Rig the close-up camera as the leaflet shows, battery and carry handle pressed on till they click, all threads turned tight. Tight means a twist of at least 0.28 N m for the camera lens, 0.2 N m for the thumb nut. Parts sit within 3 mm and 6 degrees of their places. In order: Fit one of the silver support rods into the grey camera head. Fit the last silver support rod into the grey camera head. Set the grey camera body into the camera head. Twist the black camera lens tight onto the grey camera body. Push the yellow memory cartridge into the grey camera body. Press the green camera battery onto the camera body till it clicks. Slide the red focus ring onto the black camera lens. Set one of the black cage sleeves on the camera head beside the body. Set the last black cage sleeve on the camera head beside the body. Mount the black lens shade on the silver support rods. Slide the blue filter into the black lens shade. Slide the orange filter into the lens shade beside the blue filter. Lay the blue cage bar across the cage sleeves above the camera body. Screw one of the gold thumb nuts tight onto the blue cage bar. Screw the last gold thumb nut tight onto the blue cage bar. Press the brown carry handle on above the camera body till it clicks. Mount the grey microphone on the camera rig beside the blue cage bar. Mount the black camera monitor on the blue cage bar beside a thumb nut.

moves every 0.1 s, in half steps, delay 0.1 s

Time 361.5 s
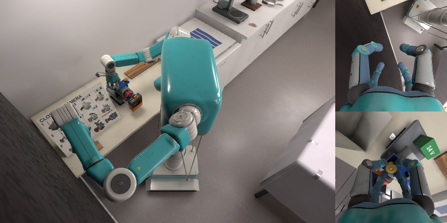C556 R418769483501600500571499571027t500479623i521500623m500520623r480500623e476733522 L416700346500600500529500596053t500533623i533500623m500467623r467500623e464665295

R501480499500476500500i501500500
R503488500500432500500
R503494500500400500500
R500496500499390501500e480456541
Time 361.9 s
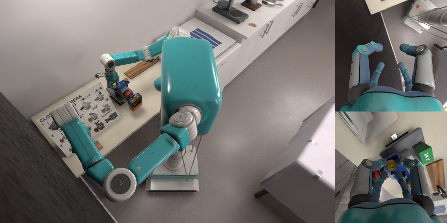C556 R418766483501600501545499589029t500479623i521500623m500521623r478500623e474731524 L416700346500600500529500596053t500533623i533500623m500467623r467500623e464665295

R500498500497388500500e478450543
R501498501499388499500
R503498500499388499500
R503496500497388500500
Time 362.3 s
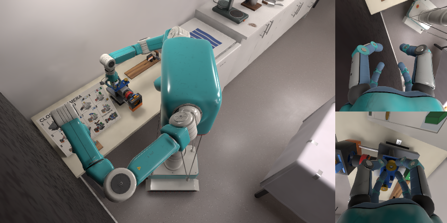C556 R418767483501600501455500589029t500479623i522500623m500521623r478500623e469720532 L416700346500600500529500596053t500533623i533500623m500467623r467500623e464665295

R503496500497388500500
R501496501499388499500
R500496500499388499500
R500498500497388500500e486466514
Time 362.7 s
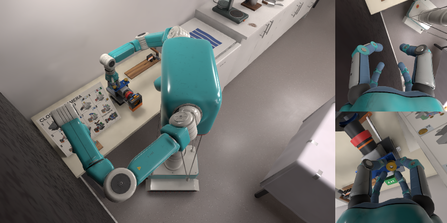C556 R418766483502600501404501528029t500479623i522500623m500521623r478500623e467714535 L416700346500600500529500596053t500533623i533500623m500467623r467500623e464665295

R501498499497388500500
R503496500499388501500
R503496500499388501500
R503498500499388499500e494486503
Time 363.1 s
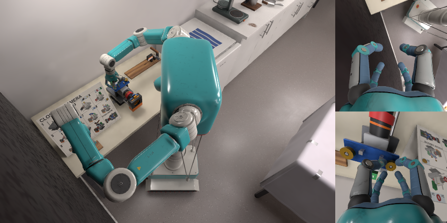C556 R418766483501600501414501448029t500479623i522500623m500521623r478500623e464708538 L416700346500600500529500596053t500533623i533500623m500467623r467500623e464665295

R501498501499390499500
R500498500497388500500
R500496500499388501500
R503496500500388500500
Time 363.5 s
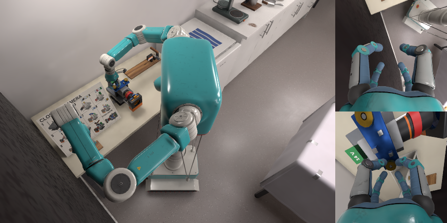C556 R418766483501600500470501405029t500479623i522500623m500521623r478500623e463705538 L416700346500600500529500596053t500533623i533500623m500467623r467500623e464665295

R503496500500388500500
R503498500499388499500
R501498499497388500500
R500498500497388500500
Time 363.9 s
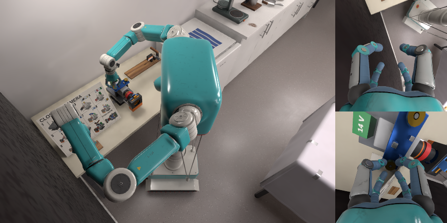C556 R418766483502600501549500413029t500479623i522500623m500521623r478500623e461701539 L416700346500600500529500596053t500533623i533500623m500467623r467500623e464665295

R503496500497388500500
R501496501500388500500
R500500500500412500500
R501506499500456500500
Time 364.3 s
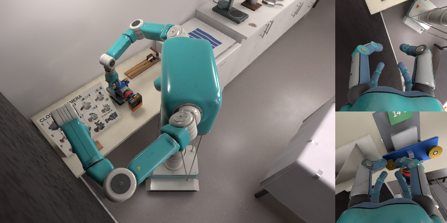C556 R418766483501600501597499475029t500479623i522500623m500521623r478500623e460697539 L416700346500600500529500596053t500533623i533500623m500467623r467500623e464665295

R503508500
R503508500
R503506500
hold
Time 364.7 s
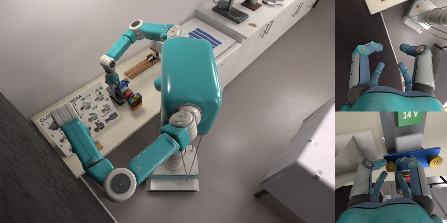C556 R418769483501600501599499486029t500479623i522500623m500521623r478500623e460698539 L416700346500600500529500596053t500533623i533500623m500467623r467500623e464665295

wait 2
Rt500506499i496500500m500496500r505500500
hold
Rt500505500i495500500r505500500
Rt500499500i495500500m500496500r505500500
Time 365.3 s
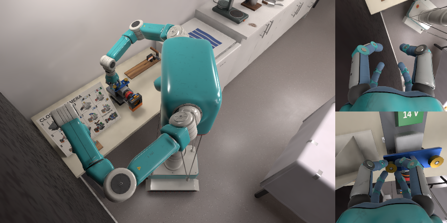C556 R418769483501600501599499486023t500482623i519500623m500518623r482500623e460698539 L416700346500600500529500596053t500533623i533500623m500467623r467500623e464665295

Ri500500499m500496501r505500500
Rt500504498i496500498m500497499r504500498
Rt500511496i488500494m500490494r511500494
Rt500512495i484500493m500487492r514500492
hold
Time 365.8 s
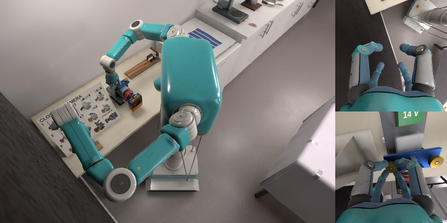C556 R418769483501600501599499486020t500483623i518500623m500516623r484500623e460698539 L416700346500600500529500596053t500533623i533500623m500467623r467500623e464665295

hold
R503496500500524500500m500488494
R503496500500568500500
R503496500500600500500
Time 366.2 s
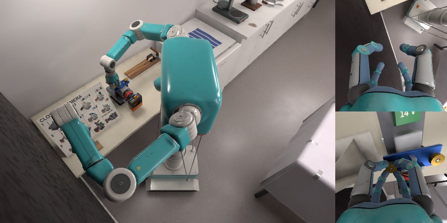C556 R418769483501600501596499473019t500483623i517500623m500516622r485500623e460698539 L416700346500600500529500596053t500533623i533500623m500467623r467500623e464665295

R503496500501612501500
R503496500503614500500
R503496500501612499500t500512494i484501492m500486493r515501492
R503496500500612500500t500511495i486501493m500487494r514501493
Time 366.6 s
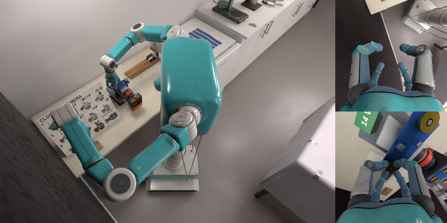C556 R418769483501600501547500412019t500484623i517500623m500517623r484500623e462702538 L416700346500600500529500596053t500533623i533500623m500467623r467500623e464665295

R504498498501612501500t500512494i485501492m500484492r516501491
R504496498501614501500t500513494i482501491m500483491r518501490
R504496498501614501500t500510495i487501493m499488494r514501493e507518496
R504496498500612500500t500511494i485501492m499486493r515501492
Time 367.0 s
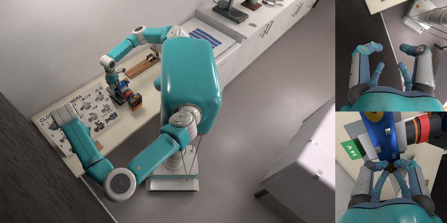C556 R418769483501600501467501406019t500484623i517500623m500516622r484500623e464707538 L416700346500600500529500596053t500533623i533500623m500467623r467500623e464665295

R504496498500612500500t500513494i483501491m499484492r517501491
R503498497501612499500t500514493i481501490m499482491r519501489
R503496497503612500500i481502490m499482491r519502489
R503496497501612501500i481502490m499483490r519502489
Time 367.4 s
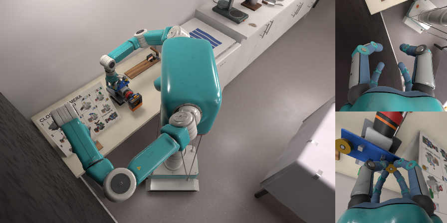C556 R418769483502600501408502460019t500484623i517500623m500516622r484500623e466711537 L416700346500600500529500596053t500533623i533500623m500467623r467500623e464665295

R503496497501612501500i481502489m499483490r519502489
R503496497500612500500i482502490m499483490r519502489
R503498497500612500500i481502490m499483491r519502489
R503496497501612501500t500514492i482502490m499483491r519502489
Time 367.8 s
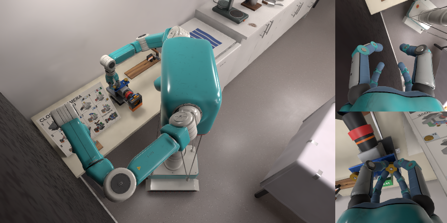C556 R418769483501600500409501541019t500484623i516500622m500516622r484500623e468717534 L416700346500600500529500596053t500533623i533500623m500467623r467500623e464665295

R503496497503612500500i481502490m499483491r519502489
R501498499503612500500i481502490m499483491r519502490
R501496499501614501500i481502490m498483491r518502490e511526480
R503498494501614501500i481502490m498485492r517502491e505514491
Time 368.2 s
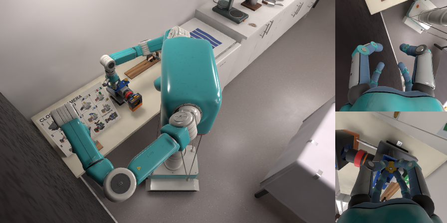C556 R418769484502600501477499597019t500483623i517500623m500516622r485500622e472725529 L416700346500600500529500596053t500533623i533500623m500467623r467500623e464665295

R500498497501614501500i480503489m498484491r517503491
R501498499501588501500i481503489m498483491r518503490
R501498499499544501500i481503489m498483491r518503490
Ri481503490m498483491r518503491
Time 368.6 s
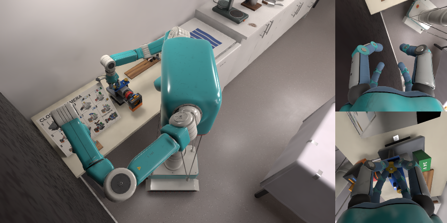C556 R418769483501600501535499594019t500484623i517500623m500516623r485500623e473728527 L416700346500600500529500596053t500533623i533500623m500467623r467500623e464665295

R501498499500502500500i481503490m498483491r518503490
Ri481503489m498483490r518503490
Rt500507497i490502496m499491496r509502496
Rt500499500i499500500m500499500r501500500
Rt500498500i501500500m500501500r499500500
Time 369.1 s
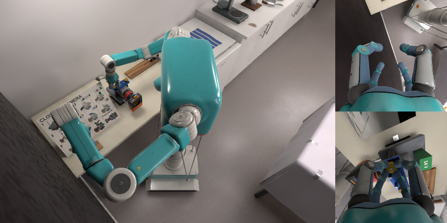C556 R418769483502600501537499593019t500484623i517500623m500516622r485500623e473729526 L416700346500600500529500596053t500533623i533500623m500467623r467500623e464665295

Rt500497500i502500500m500502500r497500500
Rt500497500i503500500m500503500
Rt500498500r498500500
hold
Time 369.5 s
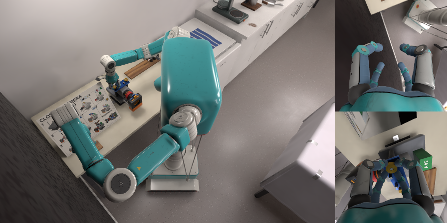C556 R418769483501600501537499593026t500480623i520500623m500519623r482500623e473729526 L416700346500600500529500596053t500533623i533500623m500467623r467500623e464665295

Rr498500500
R501492501t500499500r498500500
R501482501m500501500r498500500
R500480500500480500500e490484510
R500488500500442500500e488474519
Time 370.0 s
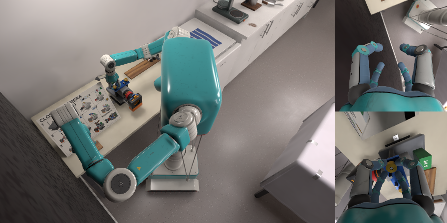C556 R418768483501600501537499593029t500479623i521500623m500521623r479500623e473729526 L416700346500600500529500596053t500533623i533500623m500467623r467500623e464665295

R501496501499414501500e488470524
R503498500497404500500
R503498500499404499500
R501496499500404500500
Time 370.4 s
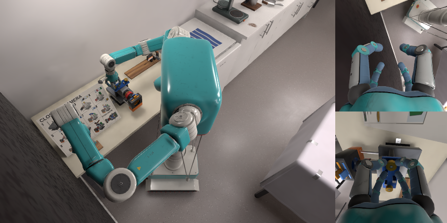C556 R418767483501600501484500599029t500479623i521500623m500521623r479500623e470723531 L416700346500600500529500596053t500533623i533500623m500467623r467500623e464665295

R501496499497404500500
R501496499497402500500
R501498501499404499500
R501498501500404500500
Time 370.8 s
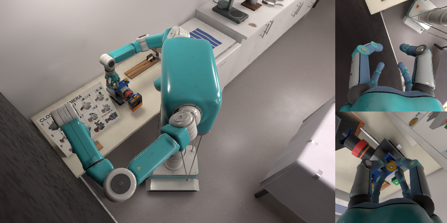C556 R418767483501600501418501557029t500479623i521500623m500522623r479500623e467716534 L416700346500600500529500596053t500533623i533500623m500467623r467500623e464665295

R501502501499424501500
R501508499497462500500
R503512500
R503512500500500500500
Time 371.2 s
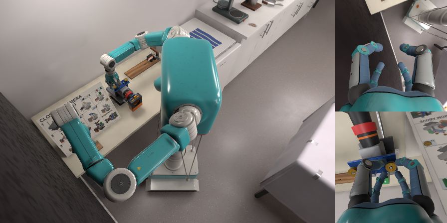C556 R418768483501600500402501517029t500479623i521500623m500522623r479500623e467714536 L416700346500600500529500596053t500533623i533500623m500467623r467500623e464665295

R501508501
hold
hold
R501498499
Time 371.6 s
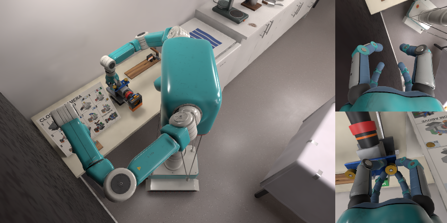C556 R418770483501600500402501517029t500479623i521500623m500522623r479500623e467715535 L416700346500600500529500596053t500533623i533500623m500467623r467500623e464665295

hold
Rt500505500i495500500m500495500r505500500
hold
Rt500505500i494500500m500495500r506500500
Ri494500500m500494500r501500500
Rt500499500i496500500m500499500
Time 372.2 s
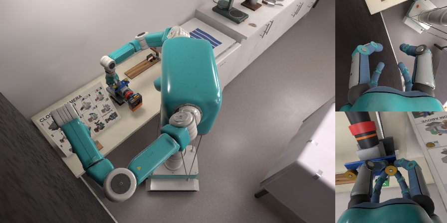C556 R418770483501600500402501517022t500483623i517500624m500518624r482500624e467715535 L416700346500600500529500596053t500533623i533500623m500467623r467500623e464665295

Rt500511494i484500491m500484491r517500491
Rt500520489i474500482m500473482r529500482
Rt500521488i472500480m500472481r530500480
Ri473500481r529500481
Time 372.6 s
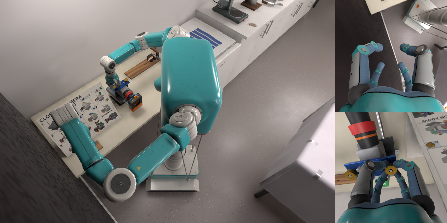C556 R418770483501600500402501517018t500484623i515500623m500516623r483500623e467715535 L416700346500600500529500596053t500533623i533500623m500467623r467500623e464665295

hold
Rt500519489
hold
R503496500500516500500
R503496500500542500500
R503496500501562501500t500520487i472500479m500471480r530500479
R503496500501572501500t500523485i469500476m500468476r533500476e506512494
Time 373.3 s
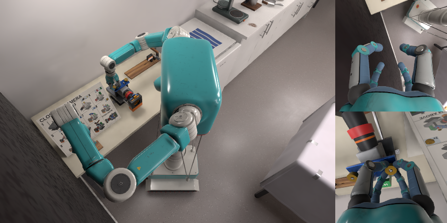C556 R418770483501600500405501531018t500484623i515500623m500516623r483500623e468716535 L416700346500600500529500596053t500533623i533500623m500467623r467500623e464665295

R503496500501574499500t500525483i466500473m500465473r536500472
R501496501501572499500t500526482i465500470m499464470r537500470
R503496500501558501500
Ri465500471m499464471
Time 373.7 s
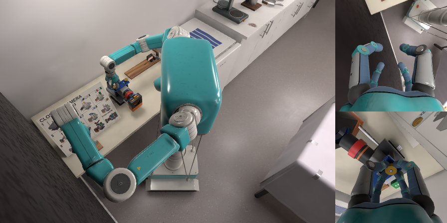C556 R418770483502600501436501577018t500485622i515500623m500516623r483500623e469720533 L416700346500600500529500596053t500533623i533500623m500467623r467500623e464665295

R503496500500512500500
hold
hold
Rt500497499i494500495m500494496r507500495
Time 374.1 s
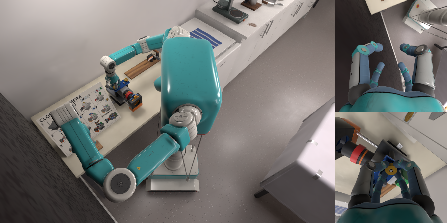C556 R418770483502600501441500580018t500484622i515500623m500516623r483500623e469720532 L416700346500600500529500596053t500533623i533500623m500467623r467500623e464665295

Rt500487499i507500499m500507499r493500499
Rt500488498i507500499
Rt500489499i507500499m500508499r492500499
Rt500501501i505500501m500504501r490500501
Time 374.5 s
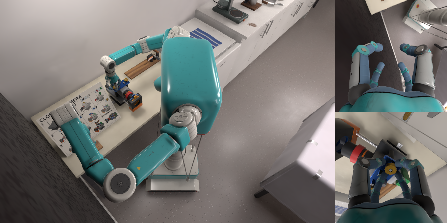C556 R417770484501600501442500582034t500473621i521500622m500521622r480500621e469720532 L416700346500600500529500596053t500533623i533500623m500467623r467500623e464665295

Rt500507501i501500501m500500501r490500503
Rt500508501i499500501m500498501r495500503
Ri498500501m500497501r501500503
Rr505500501
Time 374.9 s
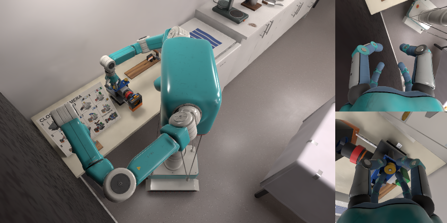C556 R417770484501600501443500582031t500478622i523500623m500522622r477500622e469720532 L416700346500600500529500596053t500533623i533500623m500467623r467500623e464665295

Rt500501500r507500501
Ri499500500r506500501
hold
R504494496r501500500
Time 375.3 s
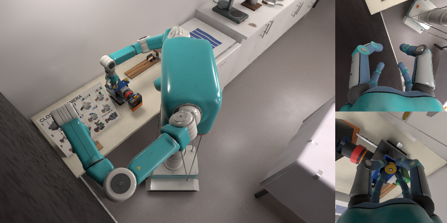C556 R418770484502600501443500582028t500479622i522500623m500521623r482500624e469720532 L416700346500600500529500596053t500533623i533500623m500467623r467500623e464665295

R504474496r498500498
R503450497r493500499
R507428513r493500499e489462526
R513418529r496500500e490434548
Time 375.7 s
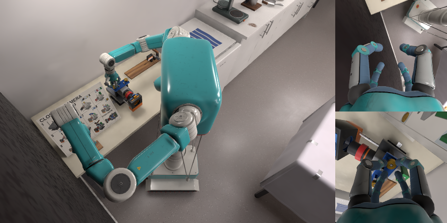C556 R418763483501600501443500582028t500479622i522500623m500521623r479500623e469719533 L416700346500600500529500596053t500533623i533500623m500467623r467500623e464665295

R518426536t500499501m500501500r501500500e495428554
R519440535e507448542
R513464521
R504486507
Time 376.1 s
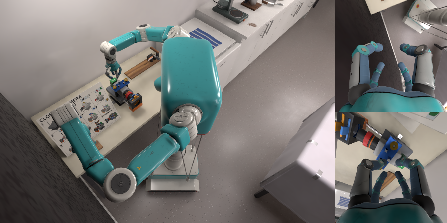C556 R421749491501600501443500582029t500479623i522500623m500521623r478500623e468705544 L416700346500600500529500596053t500533623i533500623m500467623r467500623e464665295

hold
hold
hold
hold
B496500500
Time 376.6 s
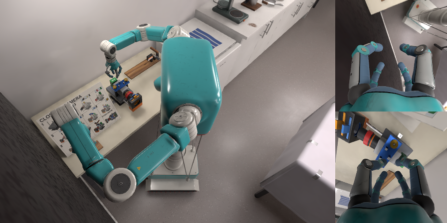C556 R421749491502600501443500582030t500478623i522500623m500521623r478500623e468705544 L416700346500600500529500596053t500533623i533500623m500467623r467500623e464665295

B483500500
B468500499
B460500500
B461500500
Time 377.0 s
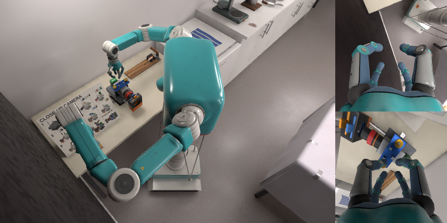C556 R427749491502600501443501582030t500478623i522500623m500521623r478500623e476705544 L422700346501600500529500596053t500533623i533500623m500467623r467500623e471665295

B470500500
B485500500
hold
hold
